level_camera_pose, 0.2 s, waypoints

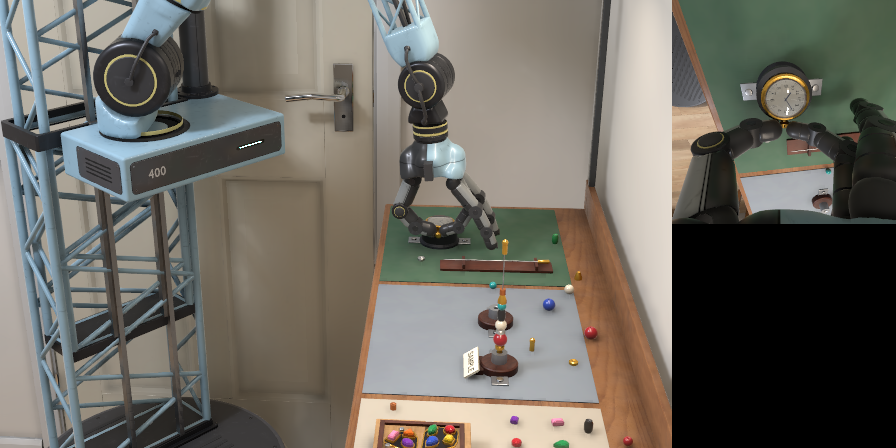R 168 731 1680, 9 100 -3, 98 -9 -20, 4, tips 0 -15 158, 30 95 176, 0 13 161, -30 95 176. Camera 765, -1 39 92, 100 2 0
R542683670509600497598491480004t500500500i500500500m500500500r500500500

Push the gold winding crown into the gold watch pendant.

R547672669521597493596478482016t500492500i500513493m500507499r500513493
